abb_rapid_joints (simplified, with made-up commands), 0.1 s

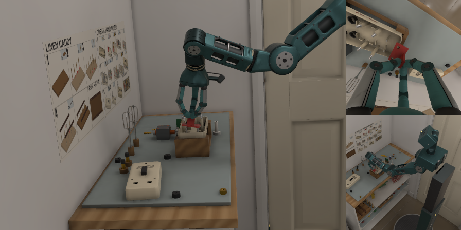R joints -12 46 67 -39 -111 -85, 627 53 161, 17 7 -98, 8 99 9, 3, tips 0 -14 152, 7 4 150, -7 4 150. Torso joints 779. Base. Camera 487 1444 527, 14 -96 -25, -99 -12 -8
MoveAbsJ [-11.6,46.1,67.1,-38.9,-110.9,-85.2], v10, fine, tool0;
g_MoveTo 2.8;
Set_thumb [0.0,-13.6,152.1];
Set_index [6.6,3.8,149.7];
Set_middle [-6.9,4.0,149.7];
Set_torso [779.4];
Set_base [0.0,0.0,0.0];

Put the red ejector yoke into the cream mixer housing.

MoveAbsJ [-10.2,52.0,53.6,-41.2,-108.1,-90.4], v600, fine, tool0;
g_MoveTo 0.4;
Set_thumb [0.0,12.4,135.2];
Set_index [-0.4,-12.2,141.7];
Set_middle [1.2,-12.1,140.7];
